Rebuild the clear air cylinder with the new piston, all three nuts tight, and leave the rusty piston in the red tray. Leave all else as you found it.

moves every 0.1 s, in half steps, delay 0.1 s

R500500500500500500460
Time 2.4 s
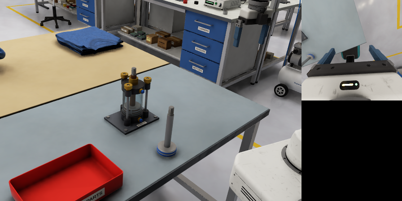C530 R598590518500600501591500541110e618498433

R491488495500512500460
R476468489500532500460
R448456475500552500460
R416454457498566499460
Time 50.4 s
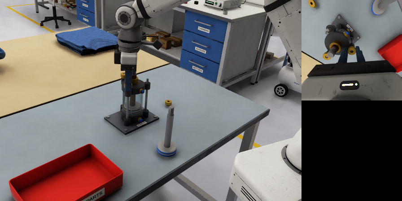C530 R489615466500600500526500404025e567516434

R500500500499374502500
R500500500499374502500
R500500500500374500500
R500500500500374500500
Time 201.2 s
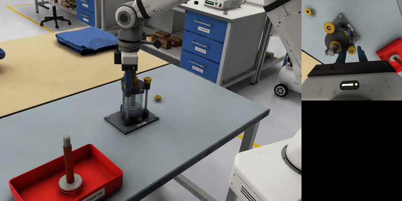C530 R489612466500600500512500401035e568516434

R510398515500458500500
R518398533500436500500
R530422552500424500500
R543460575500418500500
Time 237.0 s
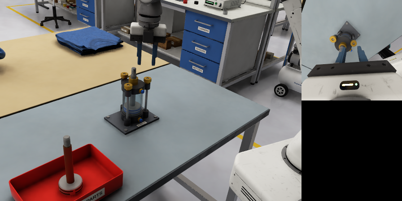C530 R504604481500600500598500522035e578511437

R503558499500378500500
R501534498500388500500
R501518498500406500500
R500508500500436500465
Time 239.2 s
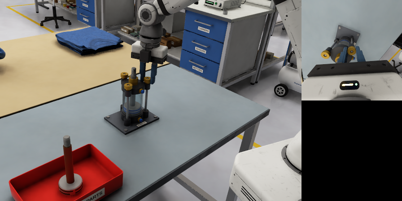C530 R505616481500600500586500449026e575513439

R500500500500586500500
R500500500500588500500
R500500500501588498500
R500498500501586498500
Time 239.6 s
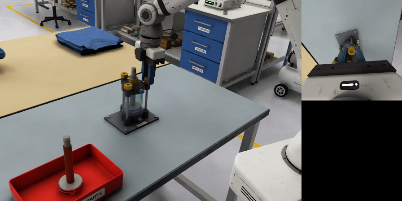C530 R505616481500600500535500406025e575513439

R498498499500578500500
R500500500500554500500
hold
hold
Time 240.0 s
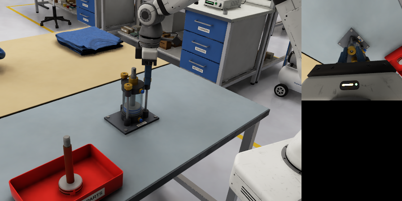C530 R505616481500600500498500400025e575513439

hold
hold
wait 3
R500502500500512500500
R500502500500520500500
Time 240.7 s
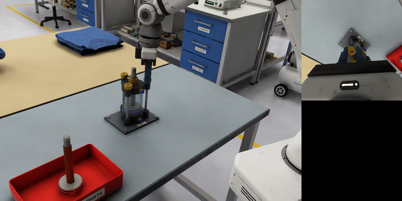C530 R505616481500600500495500400025e575513439

R500502500500518500500
hold
hold
R502502501500500500511
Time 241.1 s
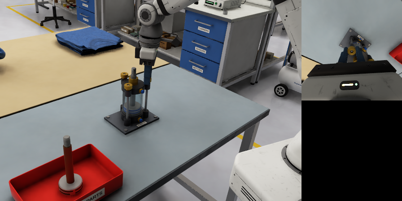C530 R505616481500600500488500401024e575513439

hold
hold
hold
hold
hold
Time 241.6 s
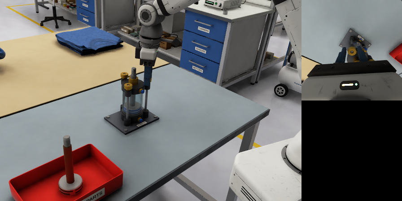C530 R505616481500600500488500401036e575513439

R500494500
R500476500
R499452497500496500540
R499428493500470500540
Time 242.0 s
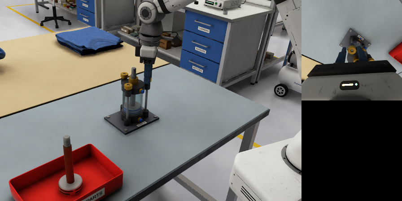C530 R505612481500600500489500401036e577511438

R502414488500440500540
R504406481500414500540
R504406477500398500535
R502408471500392500500
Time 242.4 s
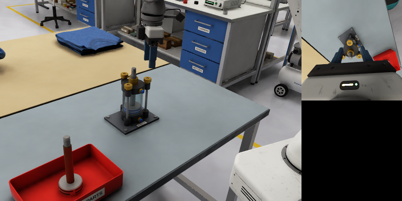C530 R506591477500600501552501414068e583507433

R503414470498394499500
R504434472498410499500
R503458479500430500500
R501482487500460500500
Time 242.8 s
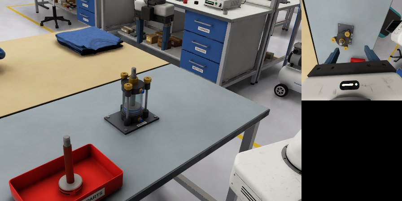C530 R506579472500600501589501454080e588504429

hold
R500500500
hold
hold
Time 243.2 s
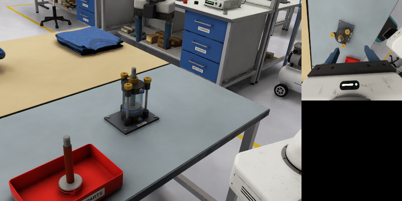C530 R506578471500600500592500460080e588504429

hold
hold
hold
hold
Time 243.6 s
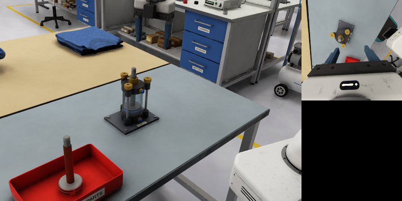C530 R506578471500600500591500460080e588504429

hold
hold
hold
hold
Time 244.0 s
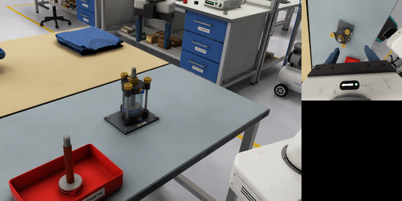C530 R506578471500600500591500460080e588504429

done
